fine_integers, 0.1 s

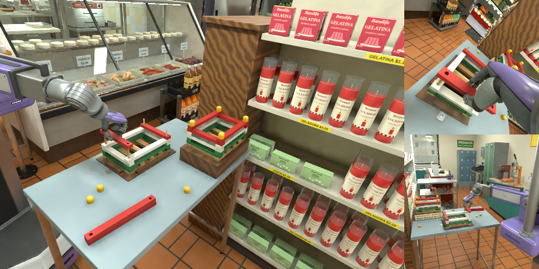R 628 154 149, 0 2 -100, 24 97 2, 19, tips 15 30 122, 24 64 123, 6 65 123, -8 28 64, -17 31 56. Base. Camera 1211 -475 656, -29 81 -50, 92 39 9
62754,15390,14905,-3743,-31167,-267,1901,1500,3048,12174,2356,6443,12310,604,6454,12283,-768,2832,6397,-1698,3142,5638,0,0,0

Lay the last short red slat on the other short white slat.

62710,15240,14203,-3640,-31165,-294,409,1667,4679,11542,2301,5539,12113,566,5586,11971,-783,2839,6262,-1634,3088,5776,16,11,1
